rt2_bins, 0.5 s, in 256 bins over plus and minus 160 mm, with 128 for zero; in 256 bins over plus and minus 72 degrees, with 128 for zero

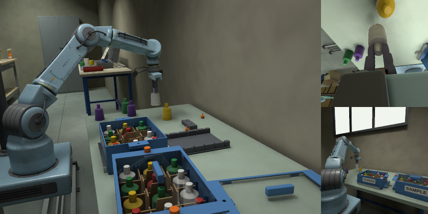R 605 284 153, 1 0 -100, 0 -100 0, 15. Base. Camera 253 -996 401, 27 93 -25, 95 -29 -4

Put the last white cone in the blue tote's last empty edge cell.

0 94 45 144 128 129 128 255 128 128 128
